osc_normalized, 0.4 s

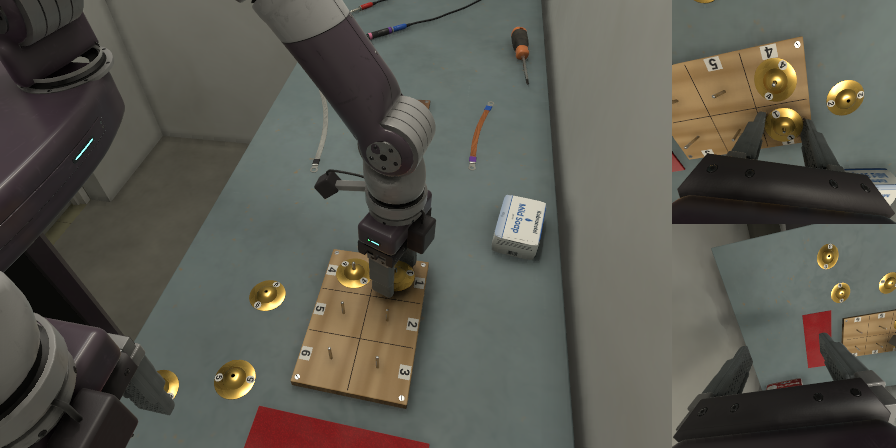R 401 -255 209, 0 0 -100, -1 100 0, 94. L 540 86 32, -1 0 -100, 36 93 0, 51. Camera 604 -309 555, -23 65 -73, 97 24 -9

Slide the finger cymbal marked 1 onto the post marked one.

[0.000, 0.000, 0.000, 0.000, 0.000, 0.000, -1.00, 0.004, 0.002, -0.042, 0.000, 0.000, 0.000, 0.05]
